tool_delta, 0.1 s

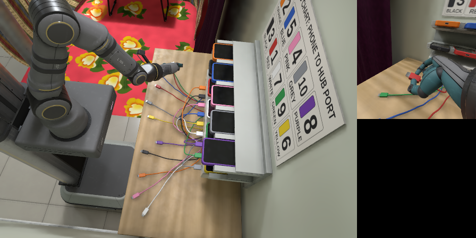R 9 729 626, 16 75 65, 98 -20 -1, 6, tips 15 26 90, 15 51 92, 6 38 52. Base. Camera 832, 4 89 46, 100 -4 0

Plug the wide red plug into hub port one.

R495512498480496521494t501512494i502488493m500500500 B500500500
